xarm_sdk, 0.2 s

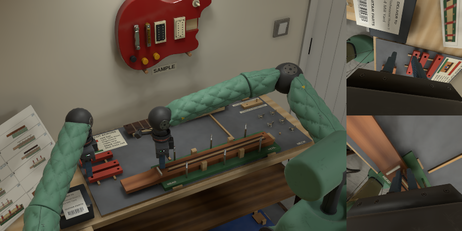R 652 230 70, 0 0 -100, 94 -34 0, 16. L 677 507 133, 0 0 -100, 100 0 0, 40. Base. Camera -478 721 1150, 74 -35 -57, -44 -90 -1
right.set_servo_cartesian([651.5, 229.9, 70.2, -179.8, 0.1, 69.9])
right.set_gripper_position(121)
left.set_servo_cartesian([676.7, 507.3, 132.8, -179.9, 0.1, 89.8])
left.set_gripper_position(313)
base.move(0.0, 0.0, 0.0)

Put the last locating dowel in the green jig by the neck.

right.set_servo_cartesian([652.3, 229.6, 77.6, -179.8, 0.1, 69.9])
left.set_servo_cartesian([676.9, 507.1, 132.8, -179.9, 0.0, 89.8])
base.move(-0.1, 0.0, 0.0)
